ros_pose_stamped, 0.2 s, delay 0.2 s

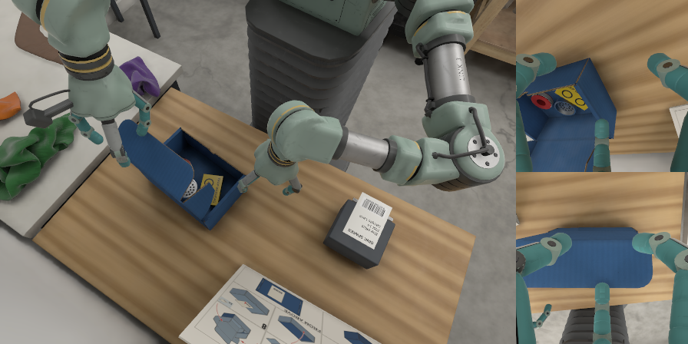R 645 -60 295, 23 1 -97, -52 -84 -14, 68, tips 0 -42 147, 36 21 147, -36 21 147. L 484 144 118, 4 -22 -98, -10 97 -22, 98, tips 0 57 147, 50 -28 146, -49 -28 147. Base. Camera 710 298 731, -33 -26 -90, -60 80 -1
right_pose: {position: {x: 0.6454, y: -0.0600, z: 0.2953}, orientation: {x: -0.954, y: 0.277, z: -0.110, w: 0.040}}
right_gripper: {position: 0.0683}
right_thumb: {thumb_x: 0.0000, thumb_y: -0.0422, thumb_z: 0.1466}
right_index: {index_x: 0.0363, index_y: 0.0213, index_z: 0.1469}
right_middle: {middle_x: -0.0363, middle_y: 0.0214, middle_z: 0.1469}
left_pose: {position: {x: 0.4844, y: 0.1437, z: 0.1178}, orientation: {x: -0.051, y: 0.993, z: -0.109, w: 0.013}}
left_gripper: {position: 0.0982}
left_thumb: {thumb_x: 0.0000, thumb_y: 0.0571, thumb_z: 0.1468}
left_index: {index_x: 0.0498, index_y: -0.0284, index_z: 0.1465}
left_middle: {middle_x: -0.0492, middle_y: -0.0285, middle_z: 0.1469}
base: {forward: 0.0000, left: 0.0000, turn_left: 0.000}

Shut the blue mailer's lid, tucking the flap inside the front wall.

right_pose: {position: {x: 0.6549, y: -0.0543, z: 0.2949}, orientation: {x: -0.954, y: 0.274, z: -0.116, w: 0.030}}
right_gripper: {position: 0.0682}
right_index: {index_x: 0.0363, index_y: 0.0212, index_z: 0.1468}
right_middle: {middle_x: -0.0363, middle_y: 0.0215, middle_z: 0.1469}
left_pose: {position: {x: 0.5567, y: 0.1577, z: 0.1080}, orientation: {x: 0.015, y: 0.989, z: -0.149, w: -0.002}}
left_gripper: {position: 0.0984}
left_thumb: {thumb_x: 0.0000, thumb_y: 0.0573, thumb_z: 0.1467}
left_index: {index_x: 0.0500, index_y: -0.0288, index_z: 0.1466}
left_middle: {middle_x: -0.0495, middle_y: -0.0286, middle_z: 0.1469}
base: {forward: 0.0001, left: 0.0001, turn_left: 0.000}
